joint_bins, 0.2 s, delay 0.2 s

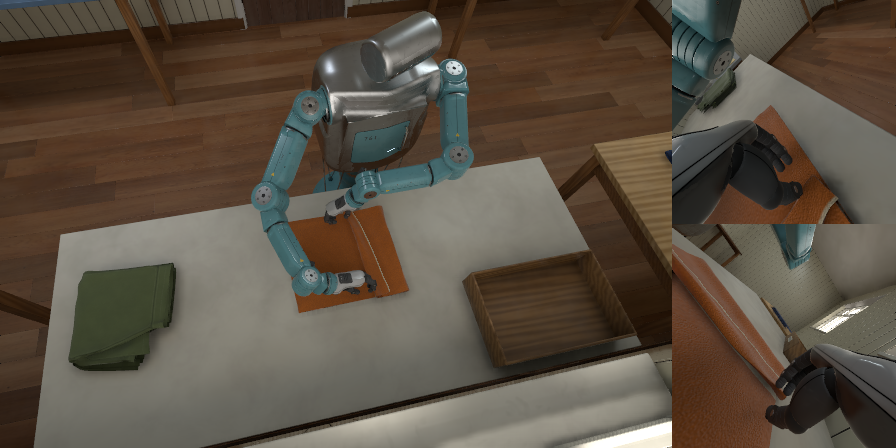R joints 69 42 -56 61 -56 66 87, 616 -217 36, 24 39 -89, 2 92 40, 26, tips 15 26 124, 21 67 125, 4 67 125. L joints 93 -13 -94 83 81 -58 1, 349 -209 36, 1 14 -99, 10 98 14, 26, tips 15 -26 124, 21 -67 125, 4 -67 125. Torso joints 216. Base. Camera 920 -438 1208, -42 16 -89, 30 95 3

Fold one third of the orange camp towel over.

138 132 122 135 120 130 145 70 128 128 128 128 128 128 128 128 128 132 131 132 138 119 133 136 67 128 128 128 128 128 128 128 128 128 128 128 128 128
